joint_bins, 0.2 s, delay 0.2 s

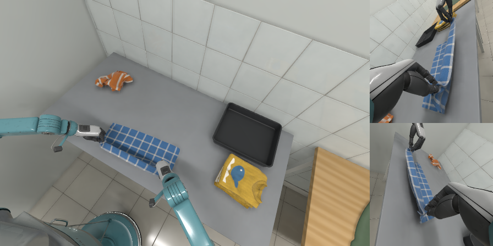R joints 102 61 -79 119 86 -58 11, 524 -179 910, 4 5 -100, 67 74 6, 0, tips 9 45 124, 20 49 125, 5 52 127. L joints 107 62 -87 121 82 -54 17, 523 176 896, 5 -5 -100, -70 71 -7, 0, tips 17 -42 125, 22 -56 127, 3 -46 124. Torso joints 165. Base. Camera 397 -289 1692, 45 16 -88, 45 -89 7

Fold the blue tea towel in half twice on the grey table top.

133 120 132 106 140 128 114 0 128 128 128 128 128 128 128 128 128 134 121 129 109 140 131 114 1 128 128 128 128 128 128 128 128 128 129 128 128 128
